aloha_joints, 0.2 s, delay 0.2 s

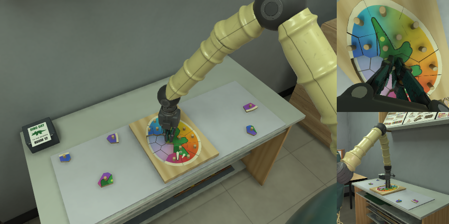R joints 134 4 13 105 -23 -33 85, 734 -138 48, 0 0 -100, -86 -51 0, 8. Torso joints 519. Camera 215 369 944, 50 -48 -72, -71 -70 -2
[2.343, 0.067, 0.225, 1.824, -0.393, -0.574, 1.488, 0.07, 0.519]

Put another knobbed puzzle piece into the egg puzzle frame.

[2.352, 0.069, 0.226, 1.825, -0.391, -0.582, 1.485, 0.13, 0.520]
